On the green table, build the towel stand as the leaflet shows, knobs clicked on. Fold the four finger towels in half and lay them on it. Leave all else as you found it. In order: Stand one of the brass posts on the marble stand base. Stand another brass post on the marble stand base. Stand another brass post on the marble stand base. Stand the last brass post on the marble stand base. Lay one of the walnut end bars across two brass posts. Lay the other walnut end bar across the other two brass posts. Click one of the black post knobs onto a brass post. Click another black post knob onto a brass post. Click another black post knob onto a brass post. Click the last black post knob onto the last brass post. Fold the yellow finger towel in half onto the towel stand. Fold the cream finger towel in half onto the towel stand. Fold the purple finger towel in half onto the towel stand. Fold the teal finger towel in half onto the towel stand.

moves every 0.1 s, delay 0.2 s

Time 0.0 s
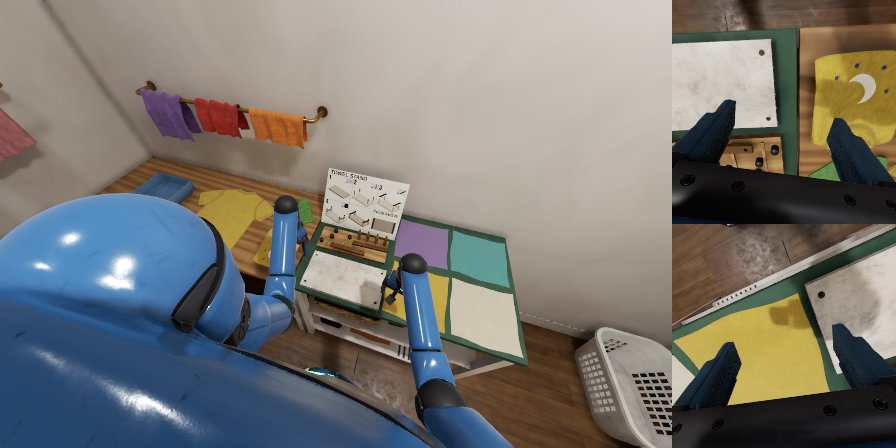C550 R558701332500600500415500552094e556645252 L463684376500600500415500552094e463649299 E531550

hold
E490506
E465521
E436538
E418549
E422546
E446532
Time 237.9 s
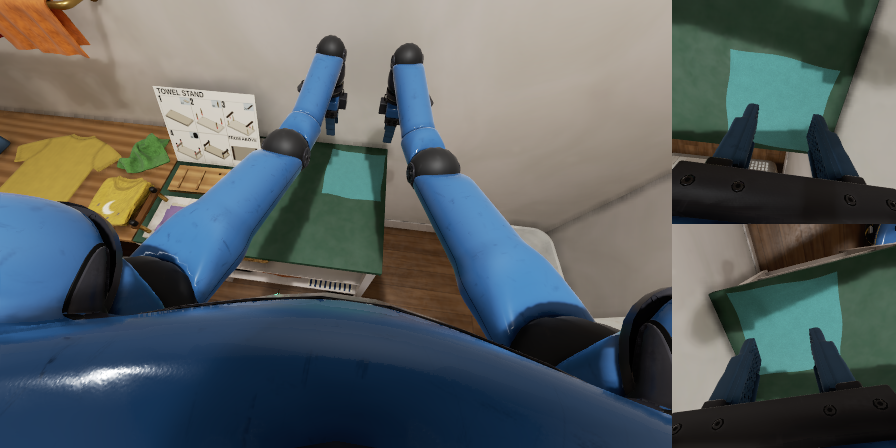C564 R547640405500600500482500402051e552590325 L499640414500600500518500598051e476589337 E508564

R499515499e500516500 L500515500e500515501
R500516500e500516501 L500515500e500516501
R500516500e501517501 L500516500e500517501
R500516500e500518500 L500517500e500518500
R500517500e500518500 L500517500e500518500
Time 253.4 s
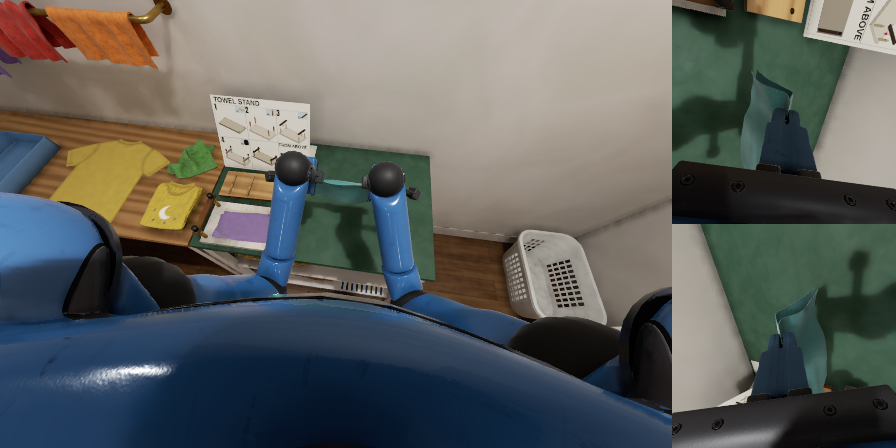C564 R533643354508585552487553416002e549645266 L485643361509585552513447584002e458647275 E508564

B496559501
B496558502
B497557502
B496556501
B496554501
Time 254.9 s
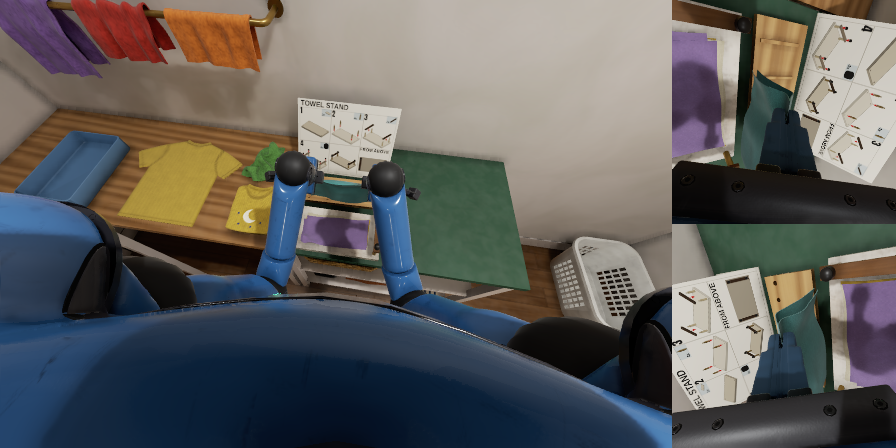C564 R534643354508585552487553416002e549645266 L485643361509585552513447584002e459647275 E508564

B500506500
hold
hold
hold
hold
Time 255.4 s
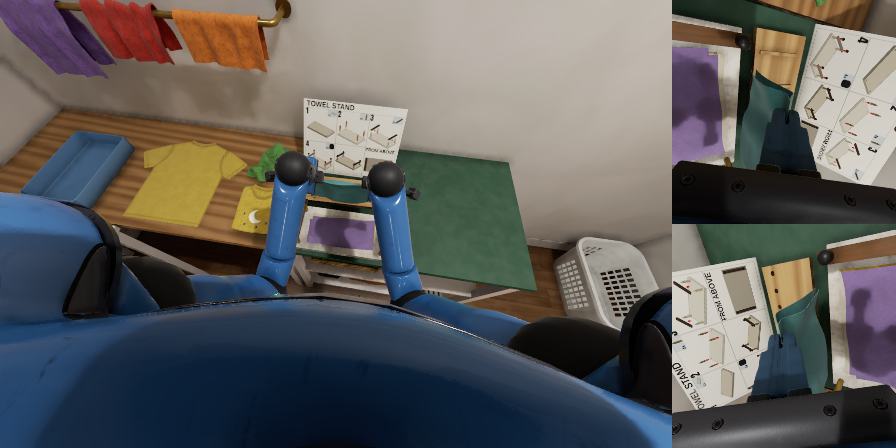C564 R533643354508585552487553416002e548645266 L485643361509585552513447584002e458647275 E508564

hold
hold
R500501500 L500501500
R501504500 L501504500
R502509500499500500500 L502509501499500500500
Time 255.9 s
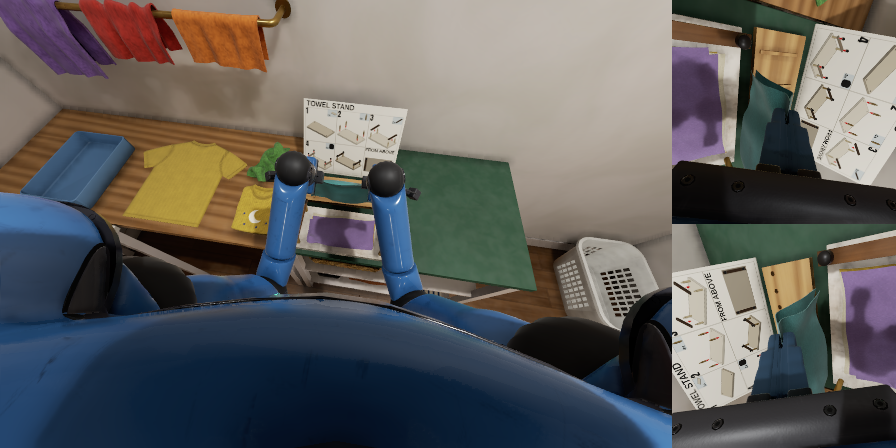C564 R533644354508585552487553416002e549645266 L485644361509585552513447584002e458647275 E508564

R502516501498500501500 L502516502497500501500
R501522502497500501500 L502522502497500501500
R501524502497500500500 L502524501497500500500
R501524501496500500500 L501524501496500500500
R501524500496500501500 L500524501496500501500
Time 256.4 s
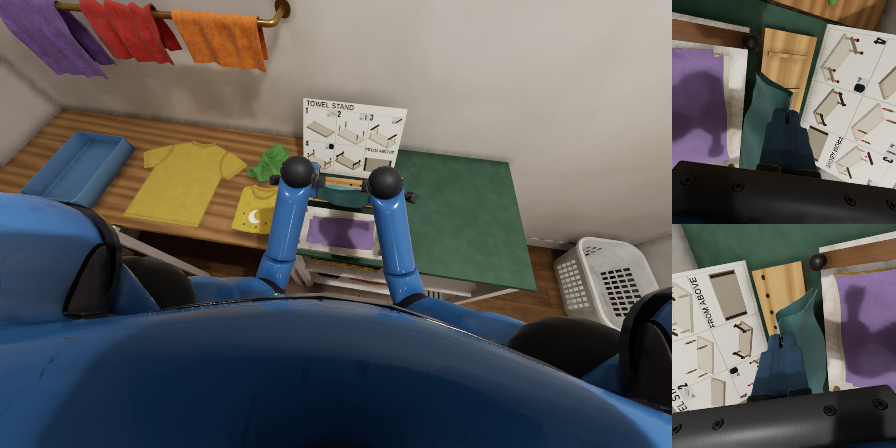C564 R534653355508587548487549414002e550646263 L486653362508587548514451586002e457647273 E508564

R500523500496500501500 L500523500496500501500
R500518499497500501500 L501518499497500500500
R500512500498500500500 L500512500498500500500
R500506500499500500500 L500506500
hold
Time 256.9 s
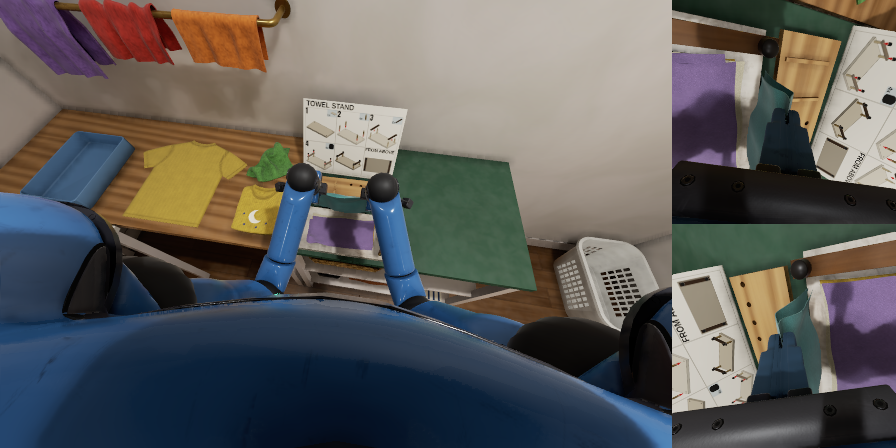C564 R534664355507590542486543411002e551646261 L486664362507590542514457589002e457648271 E508564

hold
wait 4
L501499500
hold
hold
hold
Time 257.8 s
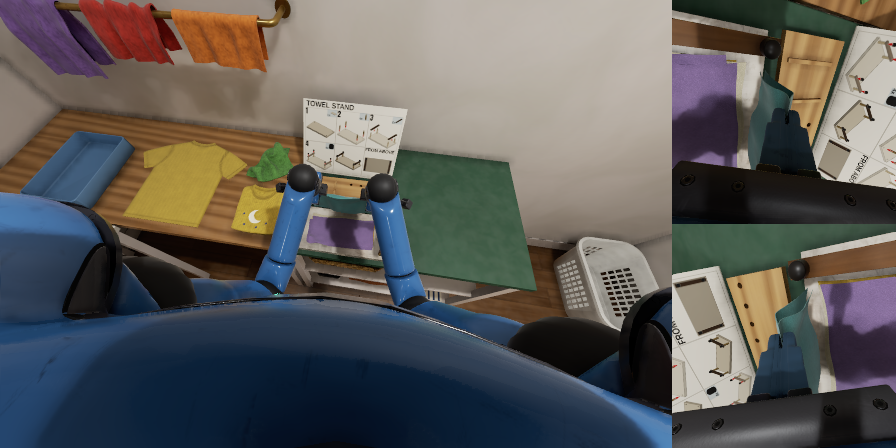C564 R534665355507590542486543411002e551646261 L486664362507590542514457589002e457648271 E508564

hold
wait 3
R501501499 L500501499
R500502498 L499503499
R500504497501500500500 L499505497
R500507496 L499507495501500500500
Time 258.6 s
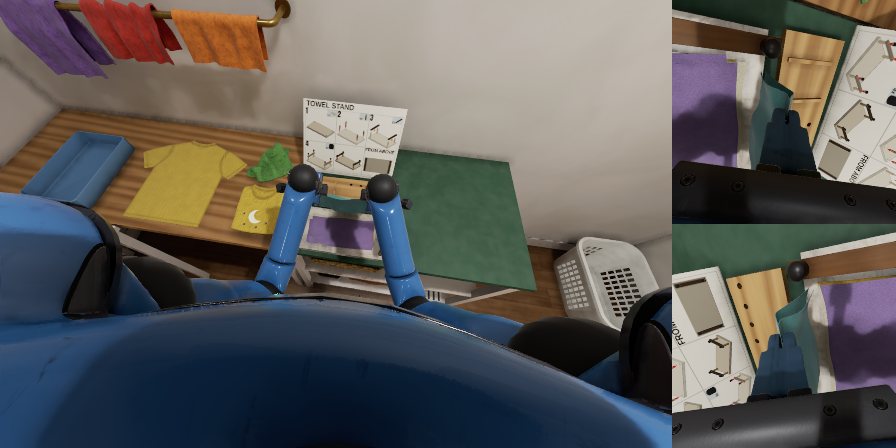C564 R534665354507590542486543411002e551647261 L486665362507590542514457589002e457648271 E508564

R500510493502500500500 L499509494503500500500
R499511491504500499500 L499510492504500500500
R499511490505500499500 L499511489505500499500
R499511489506500499500 L499511488506500499500
R498511487506500499500 L498511488506500499500
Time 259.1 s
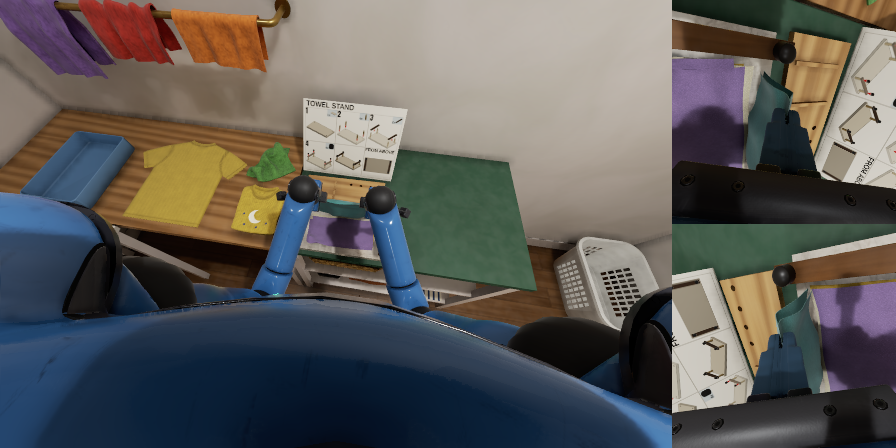C564 R534670351508588547486548413002e553648253 L486671358507588547514452587002e453649262 E508564

R498511487506500499500 L498511488506500499500
R498511488506500499500 L498511488506500499500
R498511488506500499500 L498512487506500499500
R498512488506500499500 L498512487506500499500
R498512487506500500500 L498511488506500499500
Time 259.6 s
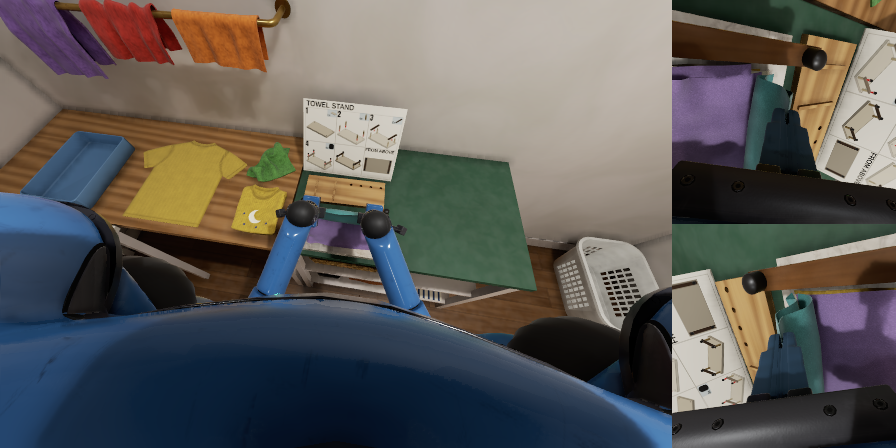C564 R533677344509582557487558419002e558649239 L485677351509582557513443581002e447649248 E508564

R498511487506500500500 L498511488506500499500
R499510487506500499500 L498511487506501499500
R498511487506500499500 L498511486506500499500
R498510487506500499500 L498510486506500499500
R498510487506500499500 L498510487506500499500
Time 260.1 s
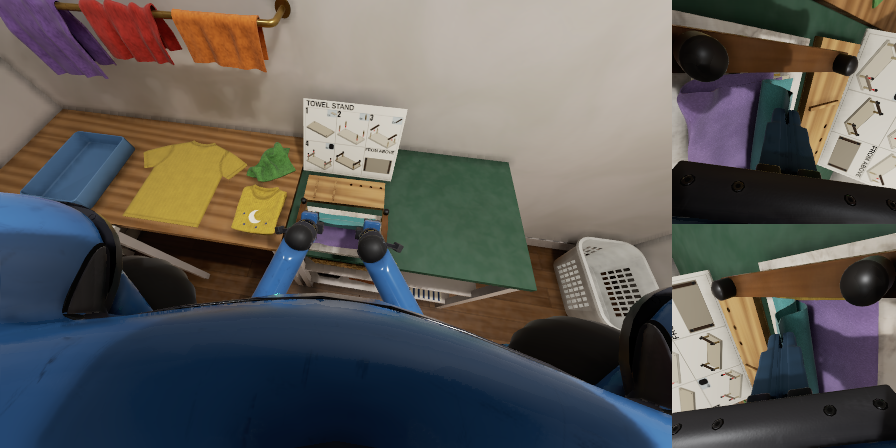C564 R532683337510575566488567426002e564648229 L484683344510575566512433574002e440646236 E508564

R498510487505500499500 L498510487505500499500
R498509487505500499500 L498509487505500499500
R498508488505499499500 L498508489505500499500
R499507491504500500500 L499507491504500499500
R500506493503500500500 L499505492503500500500
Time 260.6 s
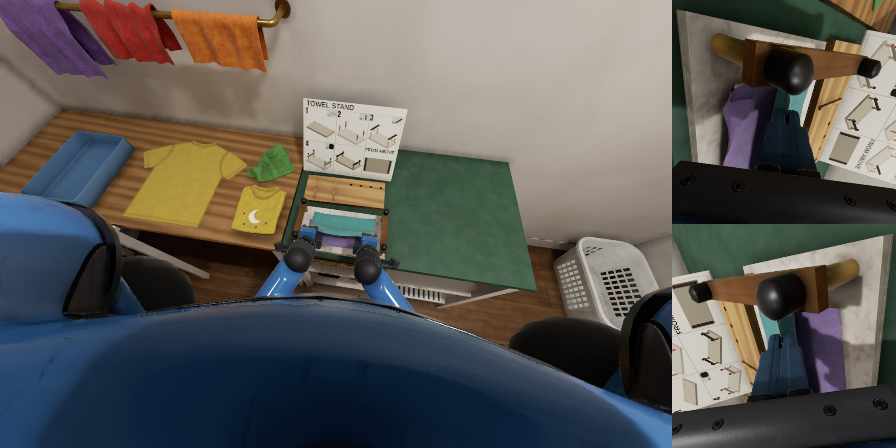C564 R531688330512567573490574434002e571646222 L483689337512567573511426566002e433643227 E508564

R499504495 L499503495502500500500
R500502497501500500500 L499502498
L500501499501500500500
hold
hold
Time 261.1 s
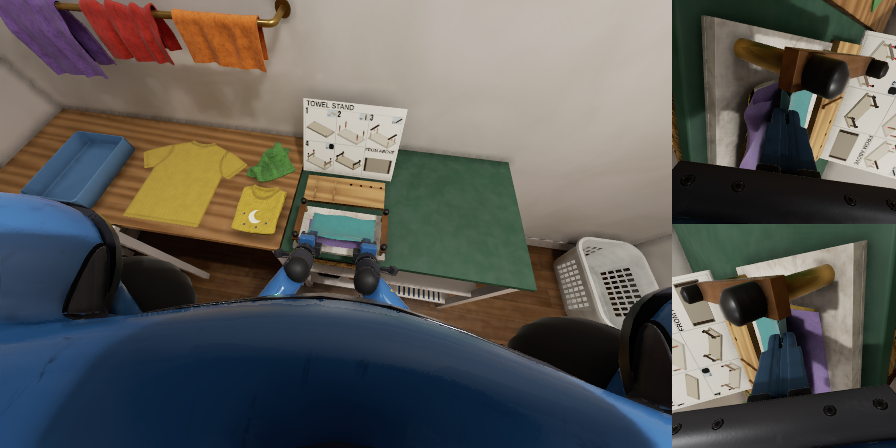C564 R531690327512565575489576436002e573645221 L482690335512565575510424564002e430641226 E508564

hold
R499500500500500499510 L500500500500500500510
hold
hold
hold
hold
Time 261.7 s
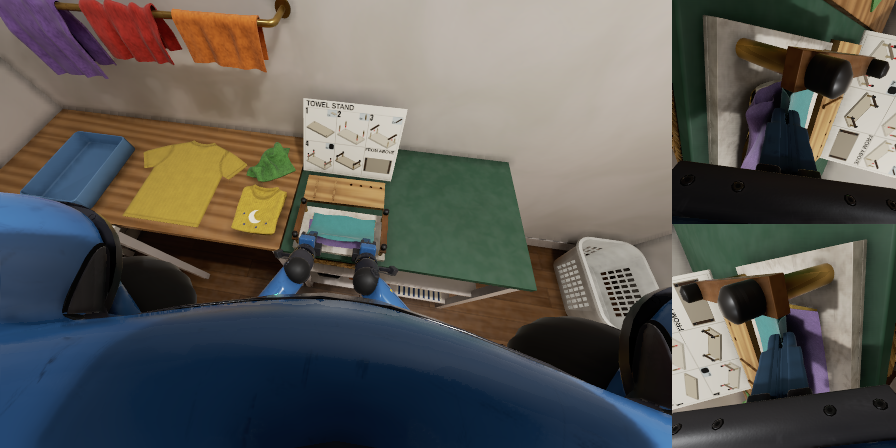C564 R530690327512565575490576436004e573646221 L482691335512565575510424564002e430641226 E508564

hold
hold
hold
R500498498 L499498499499500500500
R500496496499500501503 L499496497498500500503
R500493494497500501500 L499494493497500501500
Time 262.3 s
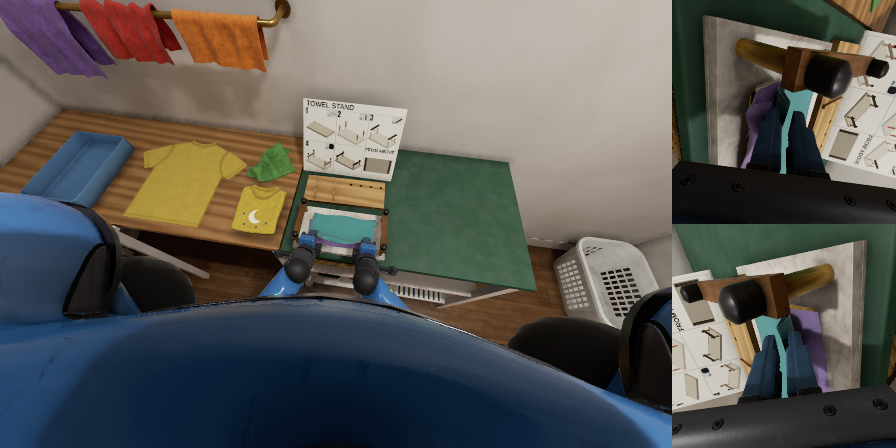C564 R530690327512565575490576436012e574646221 L482690335512565575510424564012e430641225 E508564

R499491491496500501506 L500491490496500501506
R498489489494500501500 L499488489494500501500
R498487489492500501504 L498487490493500501508
R499486491491500502500 L498487491492500501500
R499487492491500502507 L499487492491500501507
